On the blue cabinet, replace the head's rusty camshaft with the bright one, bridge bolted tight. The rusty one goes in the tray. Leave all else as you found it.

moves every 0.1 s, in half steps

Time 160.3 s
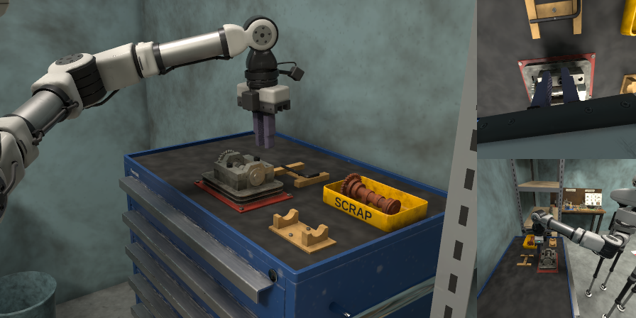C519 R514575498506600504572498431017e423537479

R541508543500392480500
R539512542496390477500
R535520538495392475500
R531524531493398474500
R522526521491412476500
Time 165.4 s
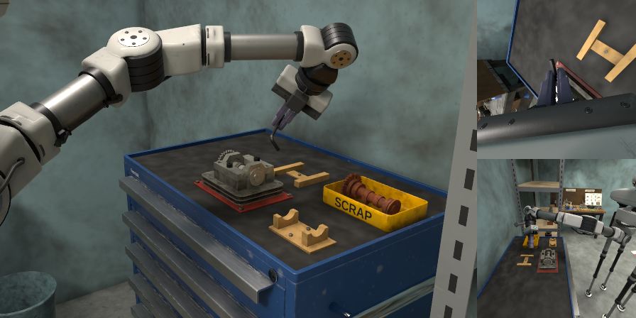C519 R520566505458576549583554486005e455525462

R495498497501516535500
R494500499499516535500e529498479
R494502499497514534500e527492475
R494502499497514534500e530492471
R496506499497514536500e531496469
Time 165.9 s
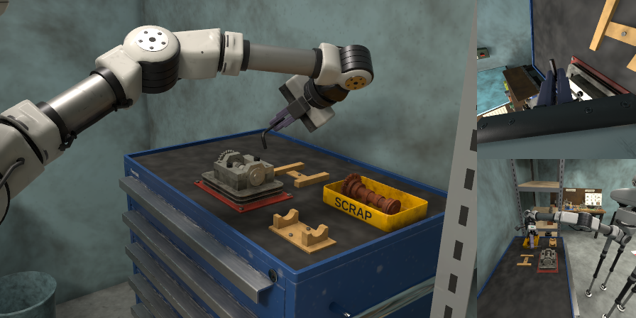C519 R518566505442559556555579474005e463525456

R496508499497512536500e532502472
R498508500496510530500e527504477
R498508500497508524500e522506482
Re512502490
R500500500499500504500
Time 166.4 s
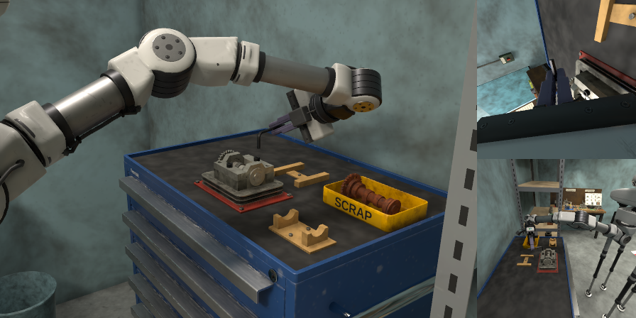C519 R518568505435547559535588469005e469526450

hold
hold
R496510501502494498500
R489516502506486499500e512510490
R489518502506488499500e516508491
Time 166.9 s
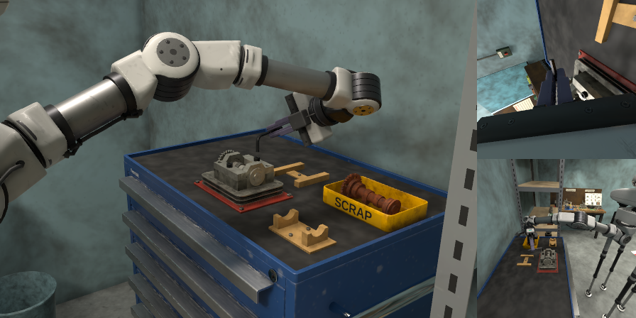C519 R516570505431546556537589473005e471527449

R496516501502492498500e507508495
R496512501
R497508504
R499504504
R500504502
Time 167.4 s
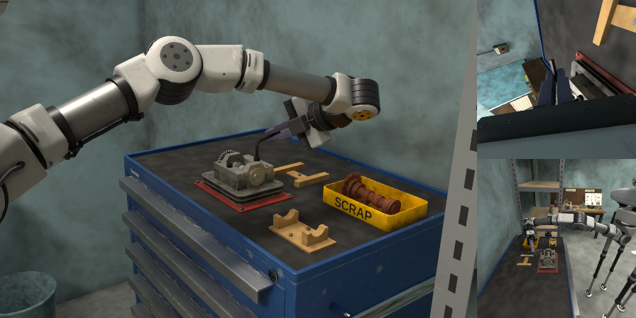C519 R516573506430546555538589474005e472528449

R500504500500502500500
R500504500500504500500
R502504500500506500500e490500510
R504502499500510500500e487498514
R505502497500512500500
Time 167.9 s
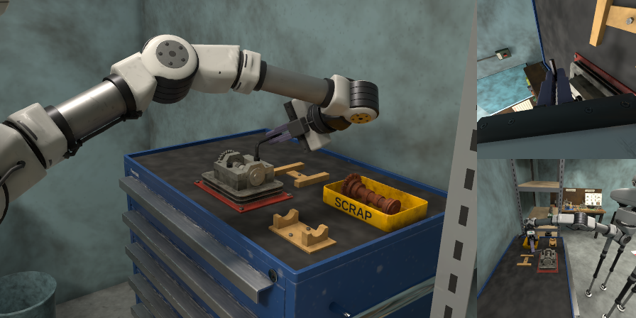C519 R516574505433546559537589472005e470528451

R505500497502512500500
R500500500500502500500
R495500503500494500500
R495500503500494502500
R498500502
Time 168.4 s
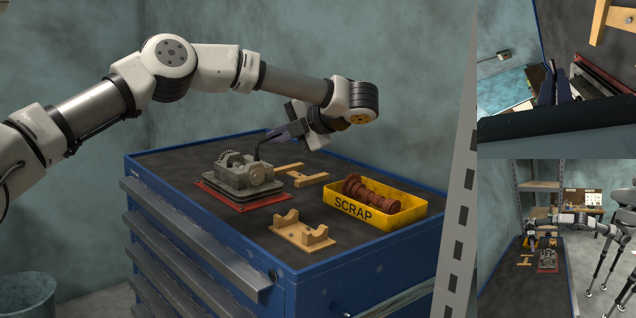C519 R516574505433546559536589472005e469528451

hold
hold
R500500500500498500500
R500502500
hold
R502500498500506500500
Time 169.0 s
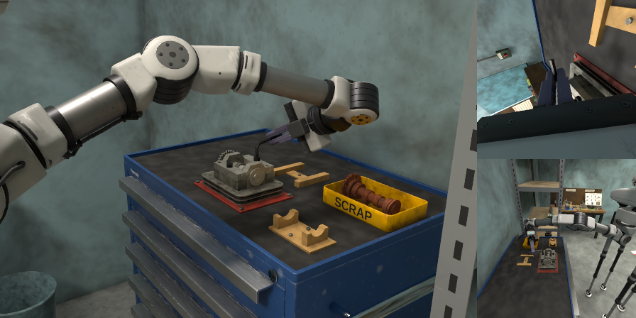C519 R516574505433546558536589473005e470528451

R505500497500510500500
R507500495500516500500e484486509
R512500492500522500500e477484514
R515500487500530500500e473476513
R516500483500534500500
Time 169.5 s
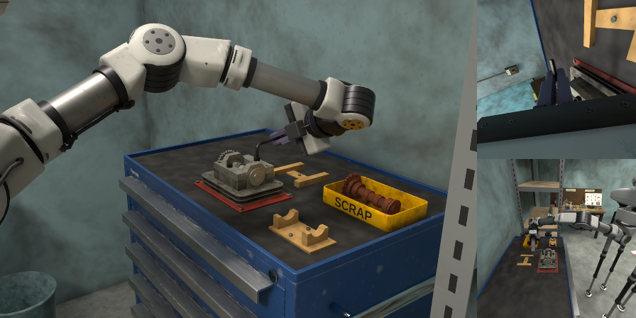C519 R519574504446545571530589466005e465524453

R516502481500534500500e467472512
R514502480498534500500e466482520
R514502478498534502500e465490524
R513502476498534502500e465492522
R511502474498534500500e464486517
